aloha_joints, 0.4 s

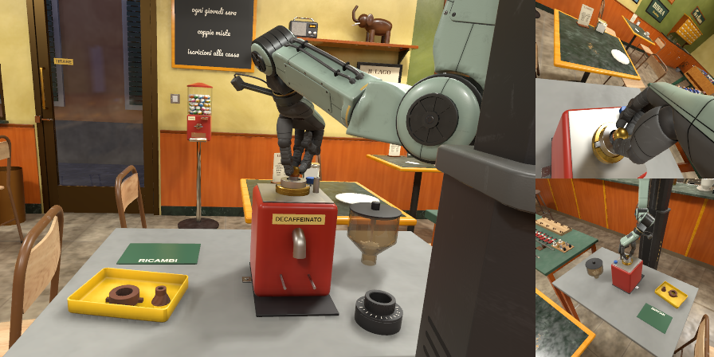R joints -47 5 109 -37 -101 65, 470 248 279, 1 0 -100, 87 -50 0, 16, tips 20 38 148, 30 73 150, 8 73 149, -14 52 67. Torso joints 835. Camera -325 216 418, 97 11 -21, 12 -99 5
[-0.817, 0.081, 1.900, -0.640, -1.756, 1.143, 0.14, 0.020, 0.038, 0.148, 0.030, 0.073, 0.150, 0.008, 0.073, 0.149, -0.014, 0.052, 0.067, 0.835]

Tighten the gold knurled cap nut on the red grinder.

[-0.833, 0.141, 1.824, -0.688, -1.874, 1.312, 0.15, 0.020, 0.038, 0.148, 0.031, 0.074, 0.149, 0.008, 0.074, 0.149, -0.014, 0.051, 0.068, 0.835]
